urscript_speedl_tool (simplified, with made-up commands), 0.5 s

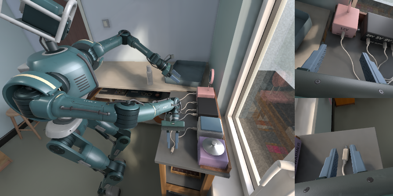R 65 587 390, -11 68 -72, -99 -1 14, 26. L 169 466 835, 72 67 -20, -25 -1 -97, 70. Base. Camera 620, -6 59 80, 100 10 0

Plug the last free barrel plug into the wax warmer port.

right: speedl(in_tool([-0.018, 0.000, 0.021, 0.00, 0.00, 0.00]), a=5)
right: rq_move(196)
left: speedl(in_tool([0.000, 0.000, 0.000, 0.00, 0.00, 0.00]), a=5)
left: rq_move(93)
set_base([0.000, 0.000, 0.000])
